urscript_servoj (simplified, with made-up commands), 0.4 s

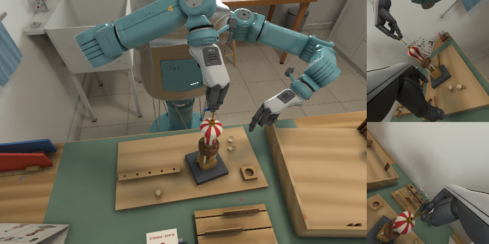R joints 127 9 -72 80 68 -99 60, 591 -3 303, 7 -4 -100, 99 9 7, 0, tips 15 42 124, 16 55 125, 7 44 65. L joints 87 60 -58 104 110 -62 -32, 543 189 134, 9 -24 -97, -33 91 -26, 50, tips 15 -2 125, 15 -91 126, 6 -44 74. Torso joints 160. Base. Camera 942 -124 668, -64 10 -76, 16 99 -1
right: servoj([2.2091, 0.1531, -1.2566, 1.3946, 1.1836, -1.7314, 1.0546])
right: rq_move(255)
right: set_thumb([0.015, 0.042, 0.124])
right: set_index([0.016, 0.055, 0.125])
right: set_middle([0.007, 0.044, 0.065])
left: servoj([1.5218, 1.0426, -1.0158, 1.8143, 1.9274, -1.0811, -0.5604])
left: rq_move(122)
left: set_thumb([0.015, -0.002, 0.125])
left: set_index([0.015, -0.091, 0.126])
left: set_middle([0.006, -0.044, 0.074])
set_torso([0.160])
set_base([0.000, 0.000, 0.0000])

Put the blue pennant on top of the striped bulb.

right: servoj([2.1907, 0.1811, -1.2580, 1.4612, 1.1572, -1.7098, 1.0850])
right: set_thumb([0.016, 0.048, 0.122])
right: set_index([0.017, 0.049, 0.123])
right: set_middle([0.006, 0.044, 0.065])
left: rq_move(123)
left: set_thumb([0.015, -0.003, 0.125])
left: set_middle([0.006, -0.043, 0.073])
set_base([0.000, 0.000, -0.0001])
